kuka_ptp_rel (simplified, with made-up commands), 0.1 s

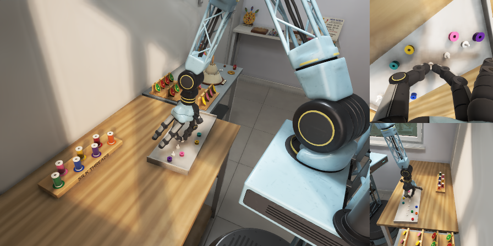R joints 22 38 15 130 -21 14 -57, 546 -56 47, 3 7 -100, 38 92 7, 2, tips 0 -15 176, 30 121 160, 0 10 178, -30 122 159. Torso joints 545. Camera 94 637 713, 44 -69 -58, -81 -58 6

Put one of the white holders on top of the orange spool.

PTP_REL {A1 0.88, A2 -1.33, A3 1.16, A4 0.08, A5 0.52, A6 1.41, A7 -0.34}
GRIP(0.0)
SET_thumb({thumb_x 0.0, thumb_y 1.1, thumb_z -0.7})
SET_index({index_x 0.0, index_y -1.8, index_z 1.7})
SET_middle({middle_x 0.0, middle_y -1.1, middle_z -0.4})
SET_ring({ring_x 0.0, ring_y -2.6, ring_z 1.8})
